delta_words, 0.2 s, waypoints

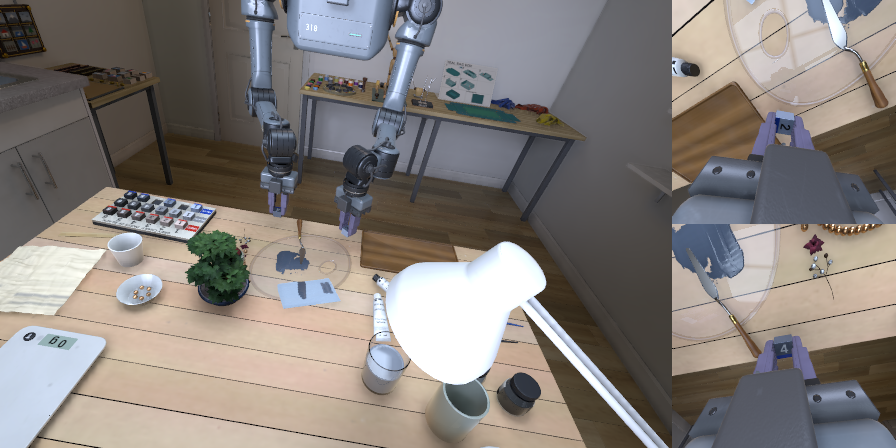R -103 545 781, -1 100 -2, -99 -1 13, 24. L 107 545 722, 1 100 -1, -71 1 71, 24. Base. Camera 616, 8 59 80, 99 -13 0

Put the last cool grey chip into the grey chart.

R left 1 close 24 L left 1 close 24 B500438501
